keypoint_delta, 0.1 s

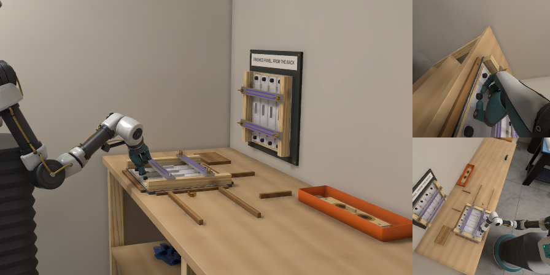R -230 492 1930, 36 93 10, -27 0 96, 10, tips 17 28 107, 19 63 108, 7 45 63, -10 43 56, -22 42 51. Base. Camera 509, 0 18 98, 100 -1 0

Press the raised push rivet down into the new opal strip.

R500499500499501505502501496t500501499i499501499m500500506r500498506l500499503 B500500500
